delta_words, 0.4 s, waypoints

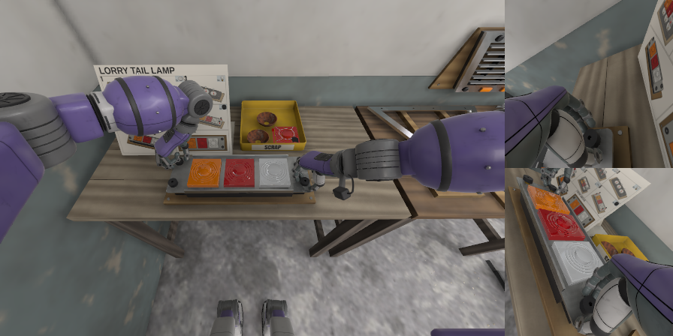R 157 457 277, 1 100 0, -61 1 79, 33, tips 15 23 124, 24 70 126, 6 71 125, -10 40 66. L -239 457 357, 1 100 0, 87 -1 50, 33, tips 15 -23 125, 24 -70 125, 6 -71 125, -10 -40 66. Base. Head 0 54. Camera 514, 0 81 58, 100 0 0

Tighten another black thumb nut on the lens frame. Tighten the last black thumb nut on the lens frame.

R right 1 up 1 away 4 ccw 6 tipleft 1 open 1t500500500r500500500 L away 1 ccw 6 open 1t500500500m500500500r500500500 B500500500 E500499
